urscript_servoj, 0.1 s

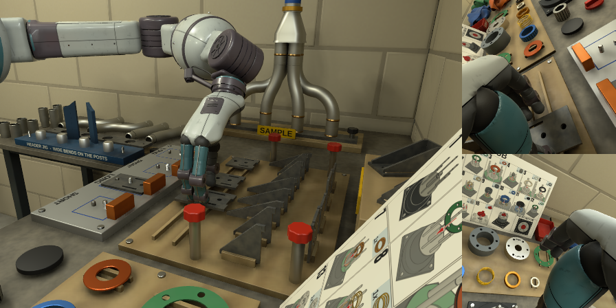R joints 138 60 -69 117 74 -106 70, 671 -297 322, 0 0 -100, 93 -36 0, 119, tips 21 -14 152, 30 130 154, 6 130 155. L joints -51 135 81 87 123 -59 -52, 800 144 38, 0 -1 -100, -11 99 -1, 50, tips 21 -23 153, 30 -93 154, 6 -93 155. Torso joints 323. Base. Camera 1069 -351 295, -38 87 -33, 91 40 2
servoj([2.4043, 1.0534, -1.2073, 2.0395, 1.2899, -1.8557, 1.2177]) # right
rq_move(0) # right
set_thumb([0.021, -0.014, 0.152]) # right
set_index([0.030, 0.130, 0.154]) # right
set_middle([0.006, 0.130, 0.155]) # right
servoj([-0.8905, 2.3527, 1.4219, 1.5118, 2.1382, -1.0288, -0.9055]) # left
rq_move(148) # left
set_thumb([0.021, -0.023, 0.153]) # left
set_index([0.030, -0.093, 0.154]) # left
set_middle([0.006, -0.093, 0.155]) # left
set_torso([0.323])
set_base([0.000, 0.000, 0.0000])

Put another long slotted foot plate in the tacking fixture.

servoj([-0.9029, 2.3594, 1.4205, 1.5011, 2.1455, -1.0304, -0.9215]) # left
set_base([0.000, 0.000, -0.0002])
